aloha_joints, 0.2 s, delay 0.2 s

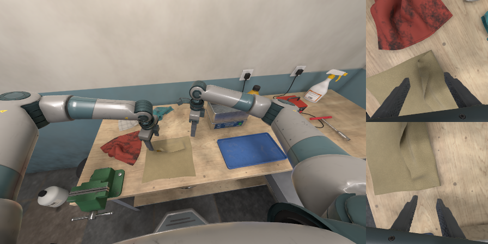R joints 68 32 -75 103 80 -98 -2, 556 -133 1009, -12 4 -99, 93 -34 -13, 45. L joints 85 29 -104 115 -107 78 -20, 531 98 989, 10 2 -100, 94 -34 9, 83. Torso joints 856. Base. Head -8 48. Camera 135 -11 1579, 66 -9 -75, -14 -99 0
[1.488, 0.507, -1.818, 2.013, -1.868, 1.359, -0.355, 0.65, 1.187, 0.562, -1.304, 1.800, 1.394, -1.702, -0.026, 0.35, 0.856, 0.000, 0.000, 0.000, -0.140, 0.839]

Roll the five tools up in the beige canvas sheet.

[1.464, 0.478, -1.785, 1.906, -1.775, 1.354, -0.204, 0.71, 1.221, 0.495, -1.318, 1.579, 1.516, -1.776, -0.406, 0.38, 0.856, 0.000, 0.000, 0.000, -0.140, 0.839]
